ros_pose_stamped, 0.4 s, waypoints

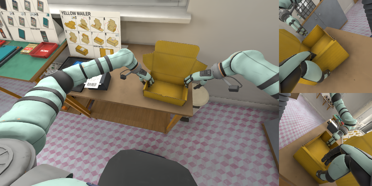R 540 -131 797, 0 7 -100, 6 100 7, 24, tips 12 21 104, 18 58 106, 4 58 105. L 556 103 727, 0 0 -100, 0 100 0, 4, tips 14 -42 101, 19 -58 104, 4 -60 104. Base. Head 14 45. Camera 201 20 1243, 49 17 -86, 24 -97 -6
right_pose: {position: {x: 0.5402, y: -0.1312, z: 0.7973}, orientation: {x: 0.031, y: 0.999, z: 0.037, w: 0.000}}
right_gripper: {position: 0.0239}
right_thumb: {thumb_x: 0.0124, thumb_y: 0.0212, thumb_z: 0.1041}
right_index: {index_x: 0.0176, index_y: 0.0576, index_z: 0.1055}
right_middle: {middle_x: 0.0036, middle_y: 0.0577, middle_z: 0.1054}
left_pose: {position: {x: 0.5563, y: 0.1026, z: 0.7271}, orientation: {x: 0.002, y: -1.000, z: -0.002, w: 0.001}}
left_gripper: {position: 0.0039}
left_thumb: {thumb_x: 0.0137, thumb_y: -0.0425, thumb_z: 0.1005}
left_index: {index_x: 0.0189, index_y: -0.0579, index_z: 0.1044}
left_middle: {middle_x: 0.0043, middle_y: -0.0599, middle_z: 0.1040}
base: {forward: 0.0000, left: 0.0000, turn_left: 0.000}
head: {pan: 0.249, tilt: 0.782}

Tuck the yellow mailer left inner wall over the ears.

right_pose: {position: {x: 0.5406, y: -0.1299, z: 0.7964}, orientation: {x: 0.031, y: 0.999, z: 0.037, w: 0.000}}
right_gripper: {position: 0.0240}
right_thumb: {thumb_x: 0.0126, thumb_y: 0.0214, thumb_z: 0.1039}
right_index: {index_x: 0.0177, index_y: 0.0581, index_z: 0.1055}
right_middle: {middle_x: 0.0036, middle_y: 0.0578, middle_z: 0.1054}
left_pose: {position: {x: 0.5560, y: 0.1090, z: 0.7273}, orientation: {x: 0.002, y: -1.000, z: -0.003, w: 0.001}}
left_gripper: {position: 0.0000}
left_thumb: {thumb_x: 0.0158, thumb_y: -0.0619, thumb_z: 0.0887}
left_index: {index_x: 0.0174, index_y: -0.0403, index_z: 0.0982}
left_middle: {middle_x: 0.0043, middle_y: -0.0518, middle_z: 0.1010}
base: {forward: 0.0001, left: 0.0000, turn_left: 0.000}
head: {pan: 0.246, tilt: 0.782}
